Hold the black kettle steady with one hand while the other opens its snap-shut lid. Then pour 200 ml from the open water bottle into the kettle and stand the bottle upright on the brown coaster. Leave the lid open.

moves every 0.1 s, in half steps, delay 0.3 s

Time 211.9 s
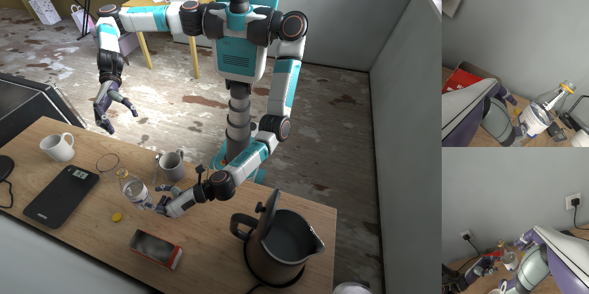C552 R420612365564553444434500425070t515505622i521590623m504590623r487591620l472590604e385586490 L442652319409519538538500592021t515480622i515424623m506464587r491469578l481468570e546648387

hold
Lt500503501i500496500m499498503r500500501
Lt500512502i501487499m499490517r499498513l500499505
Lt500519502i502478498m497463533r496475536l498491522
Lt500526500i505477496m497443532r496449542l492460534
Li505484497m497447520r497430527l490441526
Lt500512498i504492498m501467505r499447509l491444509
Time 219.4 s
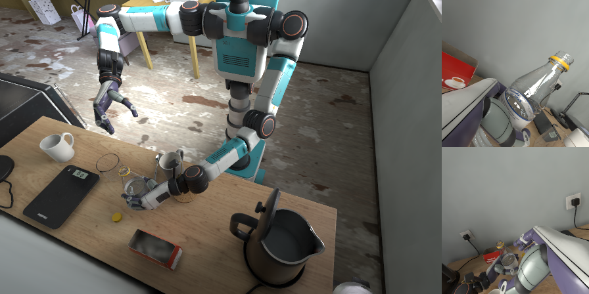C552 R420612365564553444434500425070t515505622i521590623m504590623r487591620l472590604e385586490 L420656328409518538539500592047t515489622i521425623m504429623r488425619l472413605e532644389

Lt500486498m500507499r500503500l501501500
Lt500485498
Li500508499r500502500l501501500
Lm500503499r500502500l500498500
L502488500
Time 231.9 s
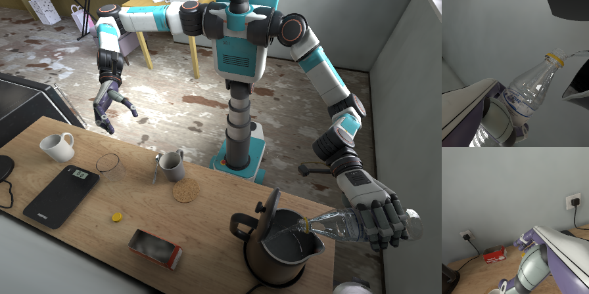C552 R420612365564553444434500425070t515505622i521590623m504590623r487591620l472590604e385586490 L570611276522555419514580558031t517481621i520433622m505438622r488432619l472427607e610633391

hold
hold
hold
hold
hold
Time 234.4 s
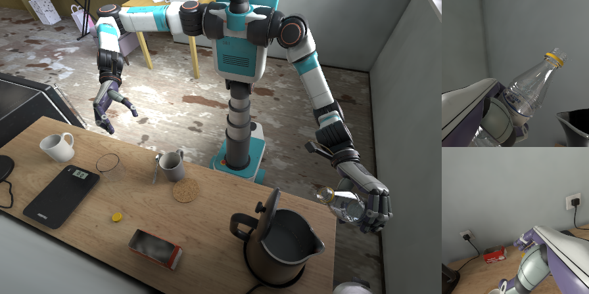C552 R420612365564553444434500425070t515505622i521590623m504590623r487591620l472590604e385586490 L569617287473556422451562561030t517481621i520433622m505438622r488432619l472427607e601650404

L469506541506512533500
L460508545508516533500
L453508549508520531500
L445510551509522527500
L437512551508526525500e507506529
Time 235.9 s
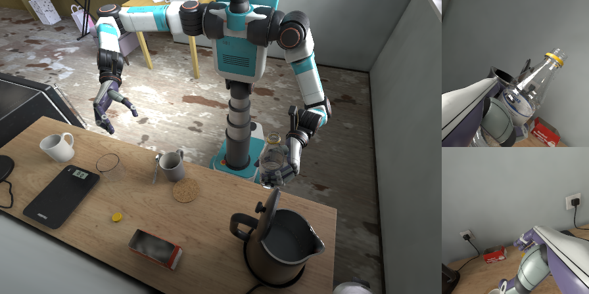C552 R420612365564553444434500425070t515505622i521590623m504590623r487591620l472590604e385586490 L521626326406527478479508597030t517481621i520433622m505438622r488432619l472427607e602656419

L418518519503538503500
L419518514502536501500
L420518510500536502500
L421518506500538500500
L420520502500538498500
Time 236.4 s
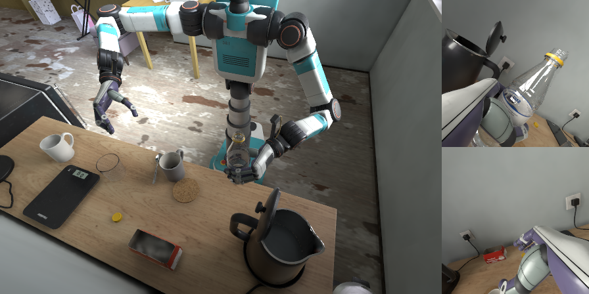C552 R420612365564553444434500425070t515505622i521590623m504590623r487591620l472590604e385586490 L497632334403521513514504599030t517481621i520433622m505438622r488433619l472427607e602649405

L418518502500538498500
L419518504500538500500
L419518506498536500500
L421518506498534499500
L434526507500528498500
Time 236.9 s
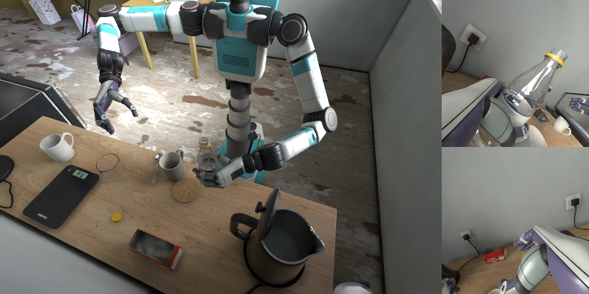C552 R420612365564553444434500425070t515505622i521590623m504590623r487591620l472590604e385586490 L473638337416520550551503586030t517481621i520433622m505438622r488433619l472427607e584648390

L453532504500522500500
L476532502
L494524500
L502514501500500498500
hold
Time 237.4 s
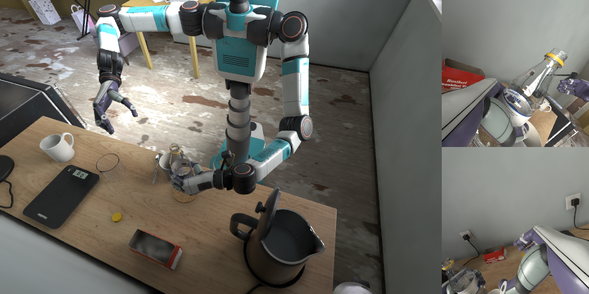C552 R420612365564553444434500425070t515505622i521590623m504590623r487591620l472590604e385586490 L458644339430520568570504571030t517481621i520433622m505438622r488433619l472428607e563647384

hold
L500498500
L500500500
L500506500
L500516500
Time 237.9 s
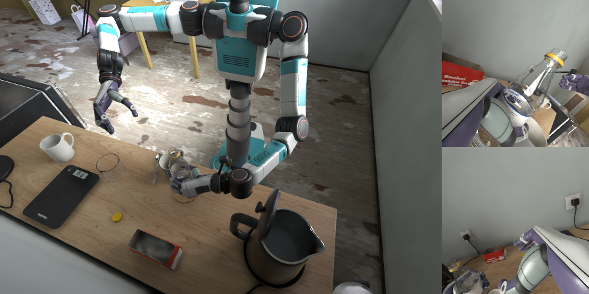C552 R420612365564553444434500425070t515505622i521590623m504590623r487591620l472590604e385586490 L458647339430520568570503571030t517481621i520433622m505438622r488433619l472428607e563647384

L502524500
L502526501498500500500
L502522501r500503499l500504500
L500514500
L500508500
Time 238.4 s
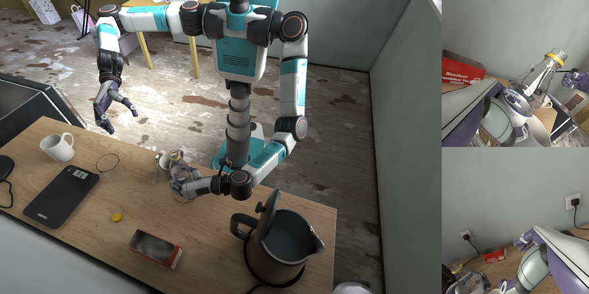C552 R420612365564553444434500425070t515505622i521590623m504590623r487591620l472590604e385586490 L458652339430521568570504571030t517481621i520433622m505438622r488433619l472428607e562648386

L500504500
L500504500
hold
hold
Lt499491499i500504500m500502500r500501500l500502500
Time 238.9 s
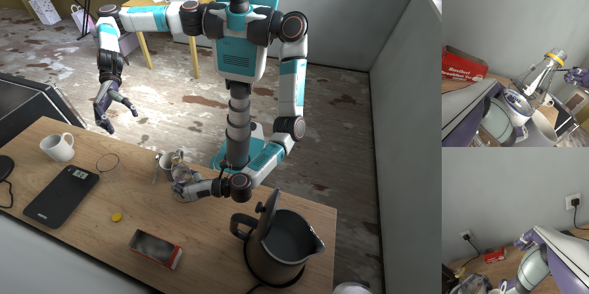C552 R420612365564553444434500425070t515505622i521590623m504590623r487591620l472590604e385586490 L458655339430521568570504571030t518481621i520433622m505438622r487434619l472428607e561649386

Lt499500500i499500500m500499500r500499500l500499500
Lt500501500i500499500
Lr500499500l500499500
Lt499500500i500501500m500499500r500499500l500499500
Lt499500500i500501500r500499500
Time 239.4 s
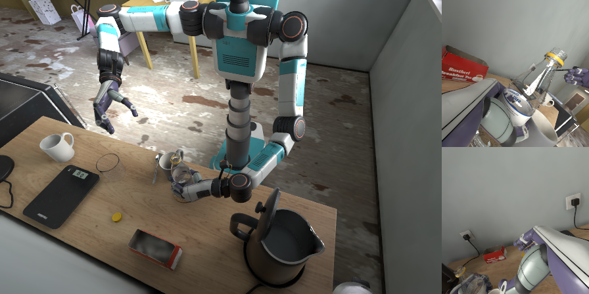C552 R420612365564553444434500425070t515505622i521590623m504590623r487591620l472590604e385586490 L458655339430521568570504571033t519482621i520431622m505437623r487433619l472427607e561649386

Lt498504500i500496500m500495500r500494500l500496500
Lt496509500i500490501m500487500r500488500l499489498
Lt495514500i501483500m500481500r500487501l500485497
Lt495517499i501485500m500479500r500485500l500490497
L500498502500500502500t498514500i501487499m500483500r500485500l500492497
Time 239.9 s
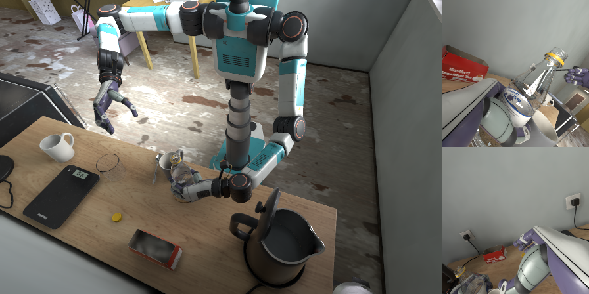C552 R420612365564553444434500425070t515505622i521590623m504590623r487591620l472590604e385586490 L458655339430521568570504571040t519486621i520427622m505433623r487429619l473423607e561649386

Lt500509500i500490498m500486500r500487499l500492497
Lt501502501i500494499r500491500l500494498
Lt501499501
L503496497t500501500i500496499m500496500r500495500l499497499
L508490492500498500500t500501500
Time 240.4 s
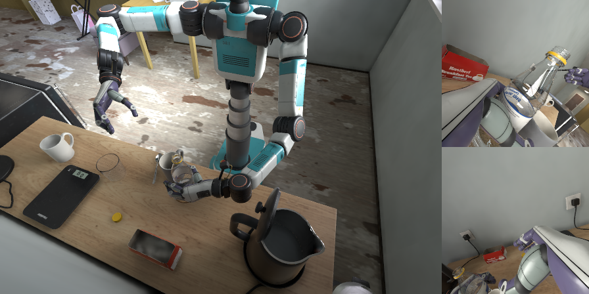C552 R420612365564553444434500425070t515505622i521590623m504590623r487591620l472590604e385586490 L458655339430520568570504571084t514505621i521406622m504406623r487407619l472407603e561649386

L518482483500494500500t500501500
L531472476500492500500t500499500
L543466473500486500500
L547460474500478500500
L554460476500470500500
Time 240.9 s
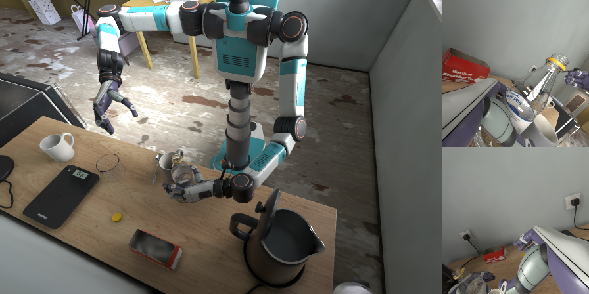C552 R420612365564553444434500425070t515505622i521590623m504590623r487591620l472590604e385586490 L461652336428520566568504573089t515505622i521402621m504401623r487401619l472403601e564648386

L557458481500466500500
L559462489500464500500
L561464497500466500500
L554468503500470502500e578484522
L545472505500474502500e563484519
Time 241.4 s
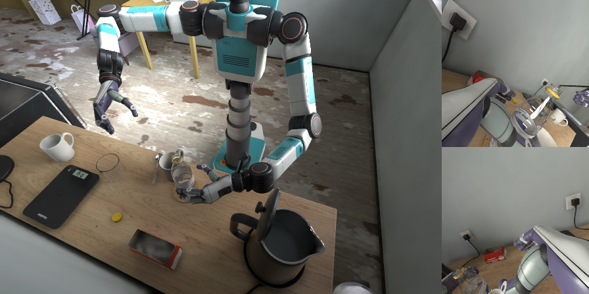C552 R420612365564553444434500425070t515505622i521590623m504590623r487591620l472590604e385586490 L475641329413521545547504588088t515504622i521402621m504401623r487401619l472403601e583648390

L534480506500480502500
L521486503500488502500
L511492501500494500500
hold
hold
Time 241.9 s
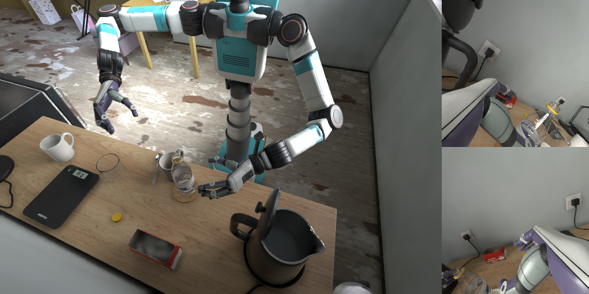C552 R420612365564553444434500425070t515505622i521590623m504590623r487591620l472590604e385586490 L487634329405520522524505597088t515504622i521402621m504401623r487401619l472403601e598646396

hold
hold
hold
hold
hold
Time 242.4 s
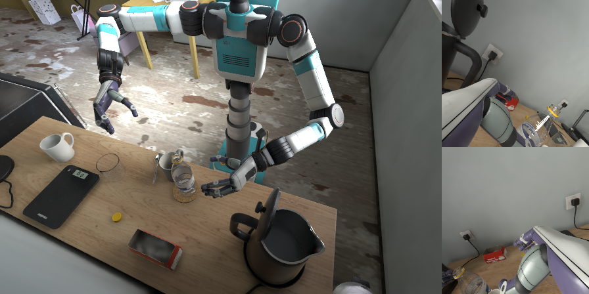C552 R420612365564553444434500425070t515505622i521590623m504590623r487591620l472590604e385586490 L488634329404521521522505597088t515504622i521402621m504401623r487401619l472403601e598646396

hold
hold
hold
hold
hold
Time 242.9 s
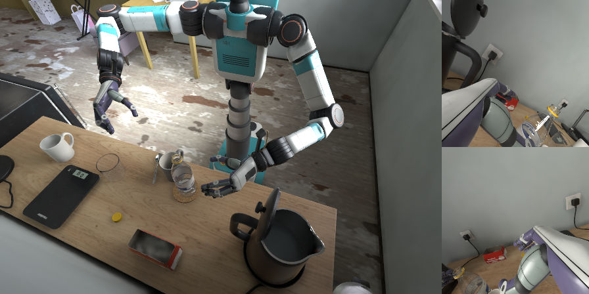C552 R420612365564553444434500425070t515505622i521590623m504590623r487591620l472590604e385586490 L488634329404521521522505597088t515504622i521402621m504401623r487401619l472403601e598646396

hold
hold
hold
hold
hold
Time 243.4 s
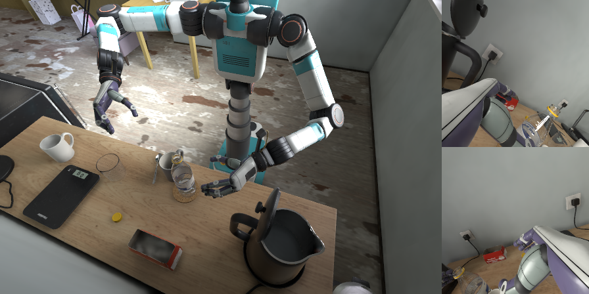C552 R420612365564553444434500425070t515505622i521590623m504590623r487591620l472590604e385586490 L488634329404521521522505597088t515504622i521402621m504401623r487401619l472403601e598646396

hold
hold
hold
hold
hold
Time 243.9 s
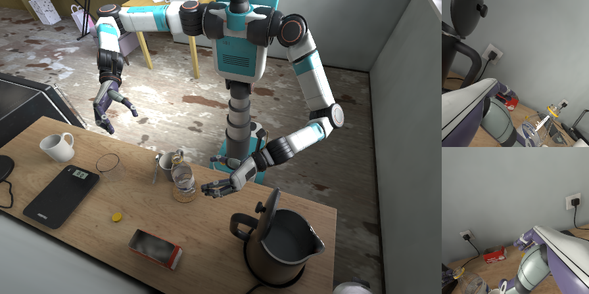C552 R420612365564553444434500425070t515505622i521590623m504590623r487591620l472590604e385586490 L488634329404521521522505597088t515504622i521402621m504401623r487401619l472403601e598646396

done
